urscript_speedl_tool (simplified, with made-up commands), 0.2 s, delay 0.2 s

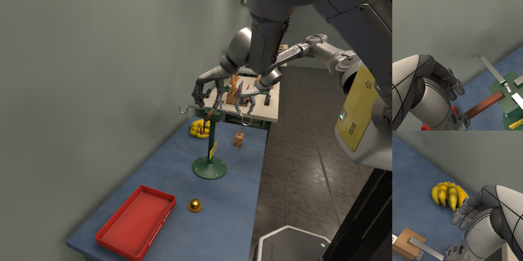R 281 426 1016, 0 100 0, -93 0 37, 36, tips 14 25 134, 26 77 135, 7 77 135, -10 43 71. L 53 256 672, 0 100 -1, 93 0 -37, 33, tips 14 -26 134, 25 -75 136, 7 -75 135, -11 -43 71. Base. Camera 616, 1 48 88, 100 -3 0

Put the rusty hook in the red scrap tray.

right: speedl(in_tool([0.000, 0.000, 0.000, 0.00, 0.00, 0.00]), a=5)
right: rq_move(167)
right: set_thumb([0.000, 0.000, 0.000])
right: set_index([0.000, 0.000, 0.000])
right: set_middle([0.000, 0.000, 0.000])
right: set_ring([0.000, 0.000, 0.000])
left: speedl(in_tool([0.002, -0.002, 0.096, 0.00, 0.00, 0.00]), a=5)
left: rq_move(174)
left: set_thumb([0.000, 0.000, 0.000])
left: set_index([0.000, 0.000, 0.000])
left: set_middle([0.000, 0.000, 0.000])
left: set_ring([0.000, 0.000, 0.000])
set_base([0.000, 0.000, 0.00])
